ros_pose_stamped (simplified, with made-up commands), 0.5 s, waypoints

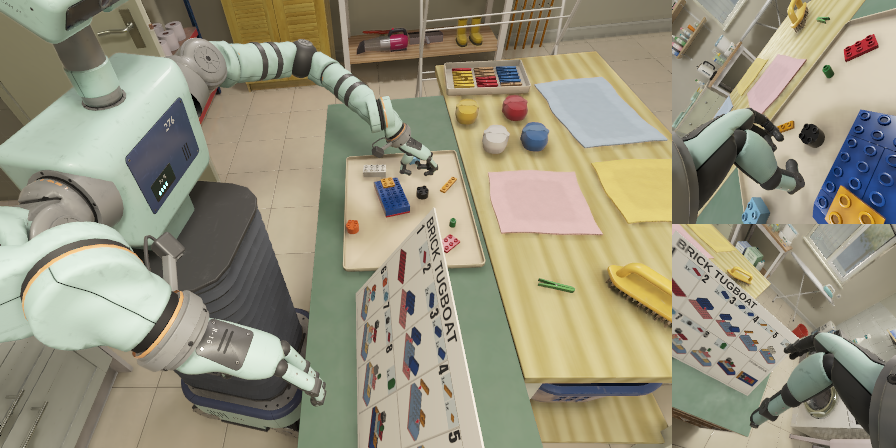R 429 -361 353, -1 0 -100, 100 0 -1, 81, tips 13 -10 103, 18 89 104, 3 90 105. L 536 315 47, 0 0 -100, -100 -4 0, 19, tips 13 -17 91, 14 -60 92, 5 -37 62. Base. Camera 570 -483 748, -23 64 -74, 97 22 -11
right_pose: {position: {x: 0.4290, y: -0.3615, z: 0.3525}, orientation: {x: -0.707, y: -0.707, z: 0.001, w: 0.002}}
right_gripper: {position: 0.0806}
right_thumb: {thumb_x: 0.0126, thumb_y: -0.0103, thumb_z: 0.1033}
right_index: {index_x: 0.0178, index_y: 0.0890, index_z: 0.1043}
right_middle: {middle_x: 0.0034, middle_y: 0.0896, middle_z: 0.1053}
left_pose: {position: {x: 0.5364, y: 0.3146, z: 0.0469}, orientation: {x: 0.721, y: -0.693, z: -0.002, w: 0.002}}
left_gripper: {position: 0.0191}
left_thumb: {thumb_x: 0.0134, thumb_y: -0.0169, thumb_z: 0.0907}
left_index: {index_x: 0.0138, index_y: -0.0603, index_z: 0.0917}
left_middle: {middle_x: 0.0054, middle_y: -0.0368, middle_z: 0.0620}
base: {forward: 0.0000, left: 0.0000, turn_left: 0.000}

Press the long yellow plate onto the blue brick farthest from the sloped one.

right_pose: {position: {x: 0.4295, y: -0.3614, z: 0.3523}, orientation: {x: -0.707, y: -0.707, z: 0.002, w: 0.003}}
left_pose: {position: {x: 0.6216, y: 0.3295, z: 0.0332}, orientation: {x: 0.511, y: -0.859, z: 0.000, w: -0.002}}
left_gripper: {position: 0.0179}
left_thumb: {thumb_x: 0.0134, thumb_y: -0.0179, thumb_z: 0.0907}
left_index: {index_x: 0.0138, index_y: -0.0603, index_z: 0.0907}
left_middle: {middle_x: 0.0054, middle_y: -0.0368, middle_z: 0.0630}
base: {forward: 0.0001, left: 0.0001, turn_left: 0.001}
